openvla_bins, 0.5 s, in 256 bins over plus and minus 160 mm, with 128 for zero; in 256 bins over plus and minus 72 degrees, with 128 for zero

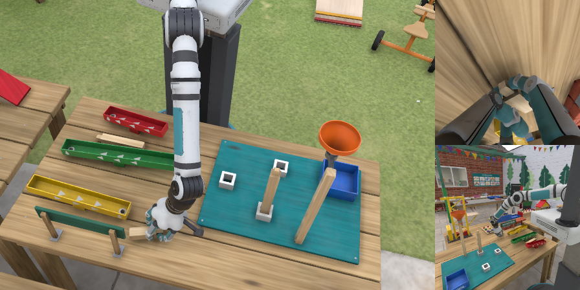R -177 260 1266, -40 61 69, -91 -17 -37, 43, tips 0 28 100, 13 -4 147, 20 22 151, -20 22 151, -13 -4 147. Base. Camera 1193, 6 -62 -78

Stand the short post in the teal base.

201 99 118 112 134 119 45 128 128 128 128 128 128 128 128 128 128 128 128 128 128 128 128 128 128
